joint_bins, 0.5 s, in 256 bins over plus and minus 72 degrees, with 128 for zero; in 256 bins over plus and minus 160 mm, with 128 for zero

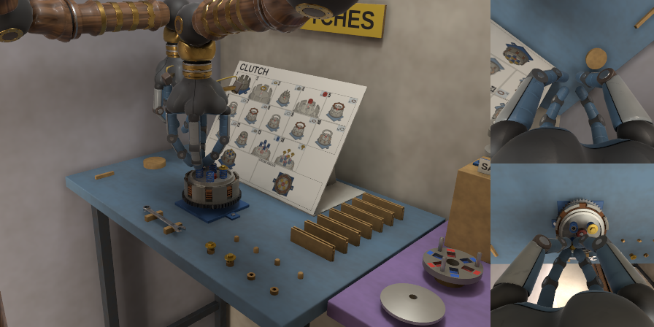R joints -32 66 -84 50 68 -79 -144, 502 405 932, 0 0 -100, -69 -72 0, 13, tips 0 -16 179, 16 -1 178, 1 16 179, -16 0 179. L joints 78 55 -82 79 53 -90 -5, 613 642 934, 0 0 -100, -100 6 0, 26, tips 0 23 179, 23 0 179, 0 -23 179, -23 0 179. Torso joints 516. Base. Camera -71 -396 1307, 62 70 -36, 75 -66 1

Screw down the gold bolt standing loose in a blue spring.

126 122 142 127 114 122 217 17 128 128 128 128 129 128 128 128 128 128 128 128 128 128 128 128 128 128 128 35 128 128 128 128 128 128 128 128 128 128 128 128 129 128 128 128
